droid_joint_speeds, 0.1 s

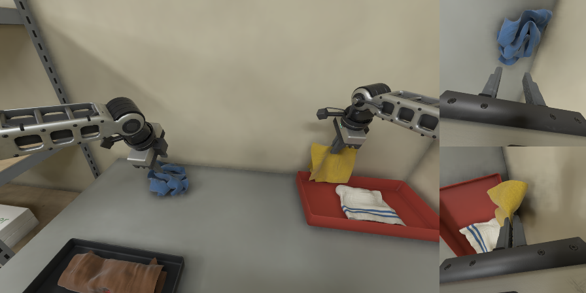R joints 92 49 -94 56 -95 70 -68, 616 -442 177, 33 -9 -94, 91 -24 34, 4. L joints 97 32 -101 86 77 -62 -46, 595 120 181, 45 -12 -88, 85 -22 47, 39. Torso joints 416. Base. Head -6 32. Camera 129 -9 512, 85 -8 -52, -10 -100 0

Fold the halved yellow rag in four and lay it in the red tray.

[0.00, 0.00, 0.00, 0.00, 0.00, 0.00, 0.00, 0.97, 0.00, 0.00, 0.00, 0.00, 0.00, 0.00, 0.00, 0.64, 0.000, 0.000, 0.000, 0.00, 0.00, 0.00]
